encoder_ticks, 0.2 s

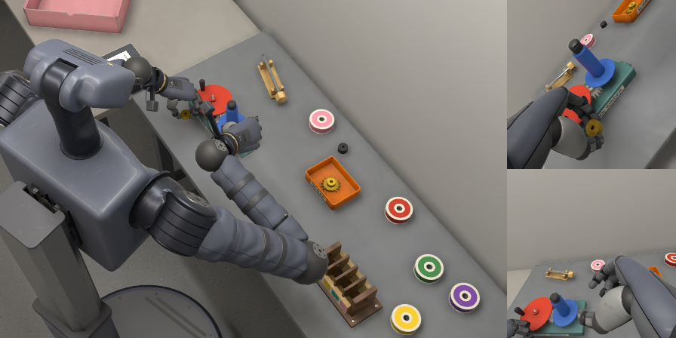R joints 36 36 -66 137 -3 -89 125, 453 -43 238, 41 60 -69, 83 -55 1, 22, tips 15 21 124, 15 72 125, 6 43 74, -10 40 66, -21 39 60. L joints 22 45 -44 110 44 -56 7, 481 168 75, 0 0 -100, -79 62 0, 20, tips 15 -30 124, 23 -64 125, 6 -65 125, -10 -41 57, -21 -40 52. Torso joints 816. Base. Camera -386 -749 1732, 43 33 -84, 62 -79 0
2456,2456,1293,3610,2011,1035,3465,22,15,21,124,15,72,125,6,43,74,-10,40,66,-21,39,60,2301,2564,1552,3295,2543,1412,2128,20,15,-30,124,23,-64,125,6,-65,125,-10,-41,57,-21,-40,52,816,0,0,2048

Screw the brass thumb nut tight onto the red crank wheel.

2456,2457,1293,3610,2011,1035,3465,22,15,21,124,15,72,125,6,44,74,-10,40,66,-21,39,60,2290,2504,1586,3316,2388,1315,2323,5,17,-47,119,23,-56,123,5,-57,122,-11,-42,57,-21,-40,52,816,0,0,2048
